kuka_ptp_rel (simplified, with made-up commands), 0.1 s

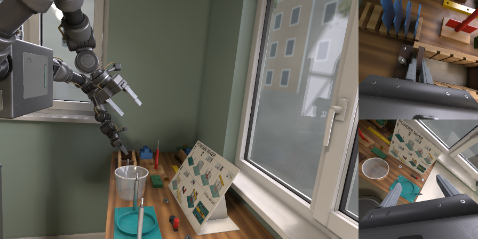R joints 132 24 -122 140 -59 -29 -38, 511 -157 463, 69 16 -70, 65 -58 50, 90. L joints 64 69 -123 100 4 -32 -75, 472 507 76, 60 7 -80, 12 -99 0, 11. Torso joints 874. Base. Camera 565 -1027 580, 15 97 -16, 99 -14 10

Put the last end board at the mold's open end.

L: PTP_REL {A1 -0.03, A2 0.01, A3 -0.01, A4 0.01, A5 0.08, A6 0.00, A7 -0.05}
L: GRIP(21.2)
